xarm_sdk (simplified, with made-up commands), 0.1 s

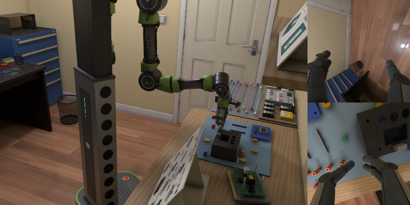R 339 -496 948, -6 -9 -99, -94 -32 8, 18, tips 0 -18 145, 12 17 146, -12 17 147. L 217 648 876, 54 41 -74, -62 -40 -67, 126, tips 0 75 145, 12 -74 147, -12 -74 147. Base. Camera -723 -1295 1620, 56 72 -41, 80 -60 3
right.set_servo_cartesian([339.0, -496.5, 948.2, 175.2, -3.6, -71.0])
right.set_gripper_position(123)
right.move_thumb(0.0, -18.2, 145.2)
right.move_index(11.5, 17.1, 146.4)
right.move_middle(-11.5, 17.1, 146.6)
left.set_servo_cartesian([217.1, 647.7, 876.5, -137.7, 2.4, -55.3])
left.set_gripper_position(850)
left.move_thumb(0.0, 75.2, 145.4)
left.move_index(11.5, -74.1, 146.5)
left.move_middle(-11.5, -74.1, 146.5)
base.move(0.0, 0.0, 0.0)

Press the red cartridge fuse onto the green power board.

right.set_servo_cartesian([371.6, -443.3, 932.5, 176.9, -4.4, -72.6])
right.set_gripper_position(126)
right.move_thumb(0.0, -18.5, 145.3)
right.move_index(11.5, 17.5, 146.5)
right.move_middle(-11.5, 17.2, 146.4)
left.set_servo_cartesian([216.9, 647.5, 876.3, -137.7, 2.4, -55.3])
base.move(0.1, 0.1, 0.0)
